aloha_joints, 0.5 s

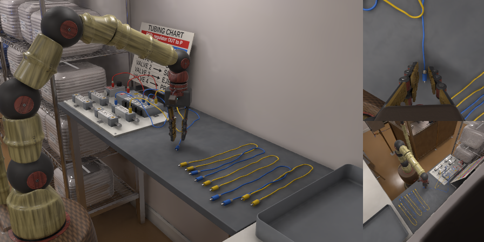R joints 0 0 28 89 0 63 -44, 564 2 48, 0 0 -100, 69 -73 0, 24. Torso joints 41. Camera -170 -1027 635, 54 75 -39, 81 -59 0
[0.001, -0.001, 0.482, 1.551, 0.005, 1.103, -0.762, 0.18, 0.041]

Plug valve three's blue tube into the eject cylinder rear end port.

[0.009, -0.005, 0.497, 1.569, 0.003, 1.075, -0.760, 0.18, 0.041]
